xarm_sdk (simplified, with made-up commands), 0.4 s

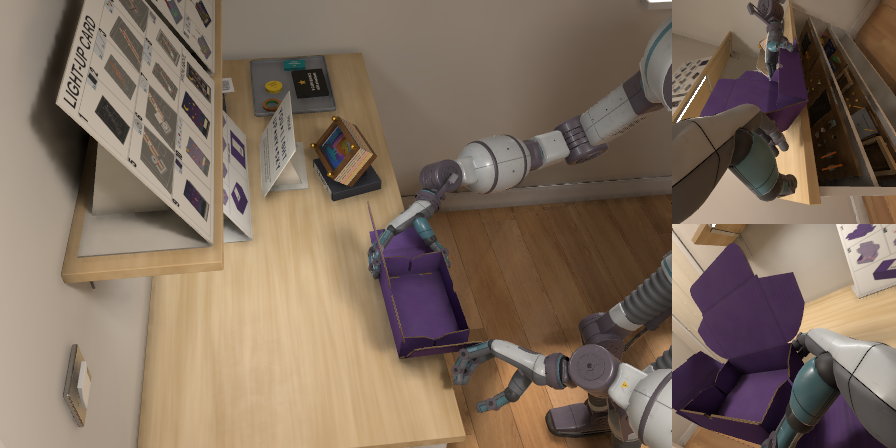R 634 -104 838, -4 87 -49, 100 5 2, 119, tips 19 -24 145, 31 140 144, 7 140 150. L 578 244 857, 66 15 -73, -38 91 -15, 44, tips 21 -26 153, 30 -90 155, 5 -90 155. Base. Camera 945 945 2063, -9 -70 -71, -99 12 1
right.set_servo_cartesian([634.1, -104.0, 838.3, 178.1, -60.6, 94.6])
right.set_gripper_position(850)
right.move_thumb(19.1, -23.8, 145.1)
right.move_index(30.6, 140.2, 144.0)
right.move_middle(6.6, 139.9, 149.8)
left.set_servo_cartesian([578.1, 243.6, 857.1, -168.4, 41.5, -149.7])
left.set_gripper_position(311)
left.move_thumb(21.3, -26.0, 152.9)
left.move_index(29.5, -89.6, 154.7)
left.move_middle(5.5, -90.3, 154.8)
base.move(0.0, 0.0, 0.0)

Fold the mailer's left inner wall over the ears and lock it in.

right.set_servo_cartesian([633.9, -104.2, 838.2, 178.3, -60.4, 94.3])
right.move_thumb(17.8, -4.9, 150.2)
right.move_index(31.8, 125.2, 148.5)
right.move_middle(4.1, 126.6, 152.0)
left.set_servo_cartesian([591.6, 207.0, 898.3, -170.5, 37.2, -155.9])
left.set_gripper_position(313)
left.move_thumb(21.5, -26.1, 152.9)
left.move_index(29.5, -89.8, 154.7)
left.move_middle(6.5, -90.3, 153.8)
base.move(0.1, -0.1, 0.0)
